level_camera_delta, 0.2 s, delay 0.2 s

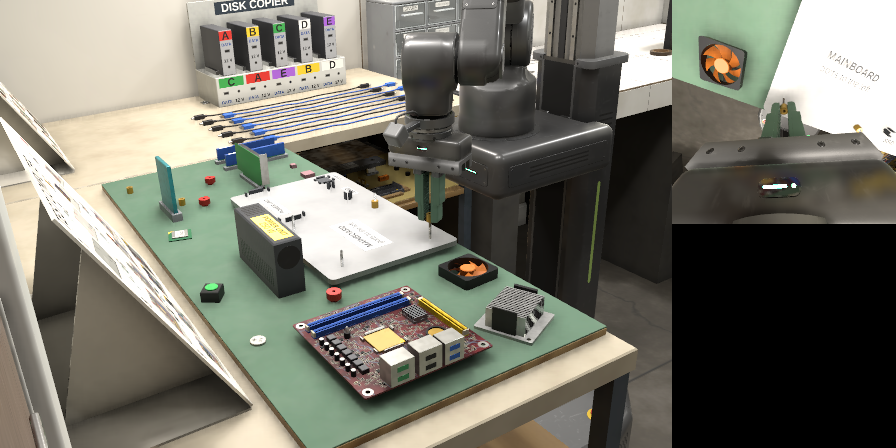R 116 413 952, 0 100 0, -84 0 54, 10. Base. Camera 483, -2 41 91, 100 6 0

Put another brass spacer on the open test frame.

R500518500500500500490 B500500500
